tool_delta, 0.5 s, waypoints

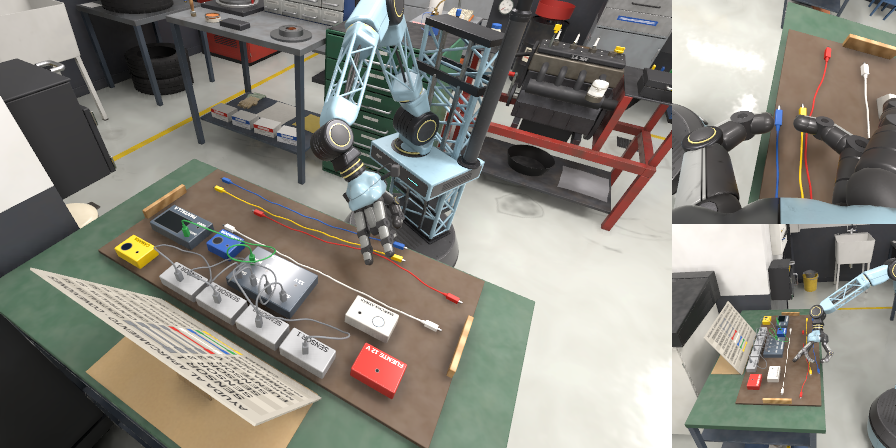R 184 638 661, 62 69 -37, -40 -13 -91, 23, tips 0 -24 157, 30 124 157, 0 22 160, -30 124 157. Base. Camera 704, 3 68 73, 100 -5 0

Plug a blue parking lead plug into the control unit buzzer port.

R471492534501499503501t500500500i500500501m500500500r500501499 B500500500
